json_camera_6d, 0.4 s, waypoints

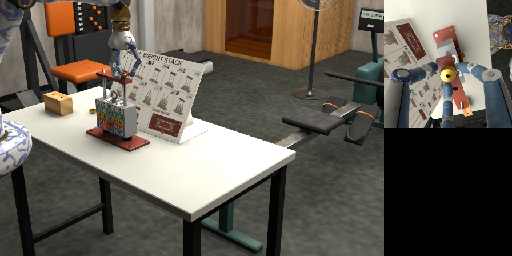R -237 -189 1779, 0 93 38, -100 -1 2, 42, tips 0 -29 147, 25 14 147, -25 14 147. Base. Camera 773, 0 -92 -39
{"arm": {"position": [-0.237, -0.189, 1.779], "rotation": [-0.025, 0.380, -0.925, -1.000, -0.012, 0.022], "gripper": 0.042, "thumb": [0.000, -0.029, 0.147], "index": [0.025, 0.014, 0.147], "middle": [-0.025, 0.014, 0.147]}, "base": [0.000, 0.000, 0.000]}

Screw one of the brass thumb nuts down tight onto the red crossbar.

{"arm": {"position": [-0.237, -0.188, 1.778], "rotation": [0.362, 0.352, -0.863, -0.932, 0.137, -0.335], "gripper": 0.042, "thumb": [0.000, -0.029, 0.147], "index": [0.026, 0.015, 0.147], "middle": [-0.025, 0.014, 0.146]}, "base": [0.000, 0.000, 0.000]}
